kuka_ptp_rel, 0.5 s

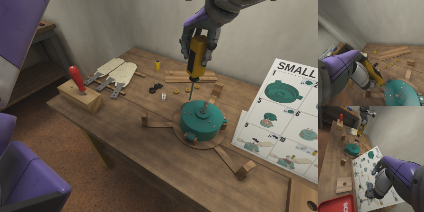R joints 101 75 -42 99 108 -89 -26, 463 -332 322, 0 0 -100, 61 79 0, 16, tips 17 25 106, 17 69 108, 6 44 74, -10 40 66. L joints 149 30 -113 100 83 -96 119, 550 159 273, 1 -2 -100, -57 -82 1, 36, tips 15 -20 125, 21 -71 126, 4 -71 126, -12 -67 122. Torso joints 411. Base. Head 32 47. Camera 161 43 491, 58 36 -73, 53 -85 0

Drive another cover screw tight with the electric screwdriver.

R: PTP_REL {A1 0.11, A2 0.00, A3 0.07, A4 -0.05, A5 0.04, A6 -0.11, A7 0.00}
R: GRIP(16.1)
L: PTP_REL {A1 -2.70, A2 -11.62, A3 -4.63, A4 -23.62, A5 14.36, A6 -11.46, A7 20.37}
L: GRIP(21.2)
L: SET_thumb({thumb_x 1.2, thumb_y -1.8, thumb_z -1.0})
L: SET_index({index_x -0.5, index_y -0.1, index_z -0.1})
